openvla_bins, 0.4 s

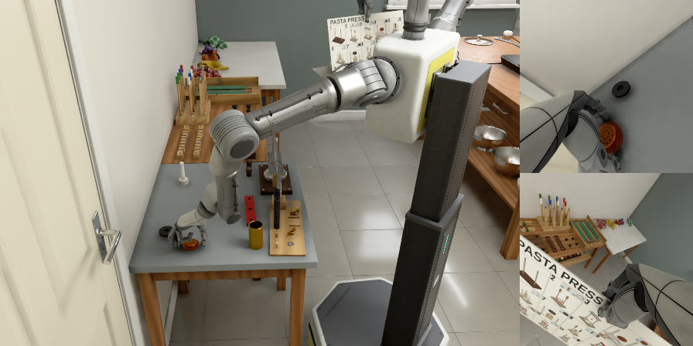R 481 -695 2038, 11 94 32, -44 -24 87, 0, tips 17 44 133, 26 56 136, 6 56 135, -11 46 60. L -237 237 1536, 0 86 51, 100 -2 3, 68, tips 12 -9 134, 26 -93 135, 7 -93 135, -11 -43 71. Base. Camera 1007, 0 -86 -51

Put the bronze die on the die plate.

128 128 128 128 128 128 0 128 128 128 128 128 128 128 128 128 128 128 128 128 128 128 128 128 128 144 129 124 128 128 133 128 128 132 128 128 128 128 128 128 128
